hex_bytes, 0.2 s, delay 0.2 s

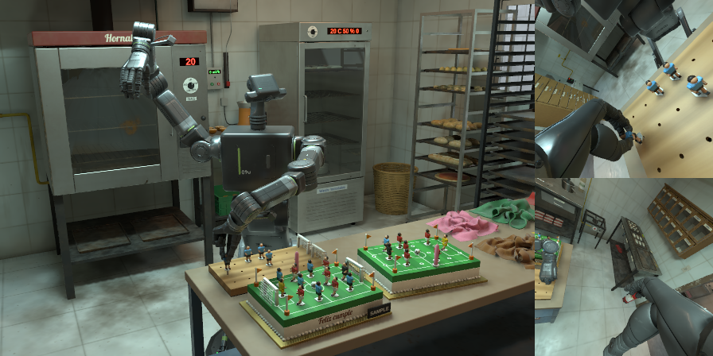R -418 166 1681, 0 100 0, -12 0 -99, 96, tips 15 -12 123, 21 106 124, 4 106 125, -13 107 122, -28 104 102. L -137 669 1487, -19 98 -9, 43 0 -91, 7, tips 15 -34 124, 24 -55 126, 6 -57 125, -10 -41 59, -21 -40 53. Base. Camera 756, 0 26 96, 100 1 0

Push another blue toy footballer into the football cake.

7FC8018018008008000008008008008008008008008008008008008008008008008F689871B7888095E5FFF80B7F38028008008008008008008017F77EE7FC7F57E9800800800
